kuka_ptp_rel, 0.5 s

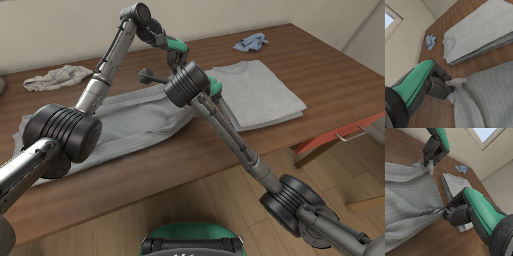R joints 38 2 -44 114 -21 -111 53, 496 -25 894, 13 -5 -99, 93 -35 14, 1, tips 13 34 124, 20 51 126, 2 49 126, -12 47 121, -28 48 109. L joints 68 6 -26 58 49 -78 -35, 672 47 893, 2 -2 -100, -55 83 -3, 1, tips 14 -32 124, 19 -48 125, 2 -47 125, -12 -47 122, -28 -49 110. Torso joints 211. Base. Head 0 45. Camera 150 0 1250, 58 0 -81, 0 -100 0

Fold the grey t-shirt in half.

R: PTP_REL {A1 5.73, A2 -2.83, A3 -5.69, A4 1.55, A5 -1.04, A6 -4.00, A7 -0.13}
R: GRIP(0.0)
L: PTP_REL {A1 -2.13, A2 8.12, A3 0.56, A4 12.54, A5 5.76, A6 -2.42, A7 5.34}
L: GRIP(0.0)
